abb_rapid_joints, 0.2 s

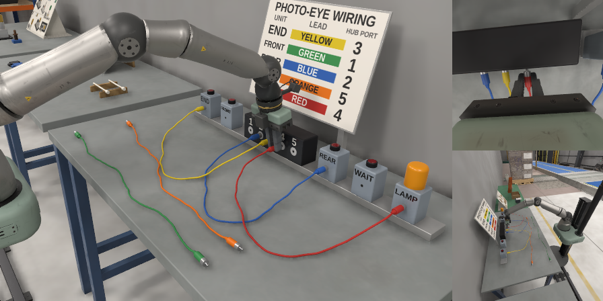R joints 24 59 17 57 -13 55 -10, 742 -192 65, 20 0 -98, 0 -100 0, 14. Torso joints 530. Base. Camera -7 -968 573, 54 72 -44, 80 -60 0
MoveAbsJ [24.0,58.8,16.8,57.0,-13.4,54.6,-9.9], vmax, fine, tool0;
g_MoveTo 13.9;
Set_torso [529.5];
Set_base [0.0,0.0,0.0];

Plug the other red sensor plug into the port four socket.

MoveAbsJ [23.3,60.7,16.7,53.1,-13.4,56.5,-10.2], vmax, fine, tool0;
g_MoveTo 0.0;
Set_base [0.0,0.1,0.0];
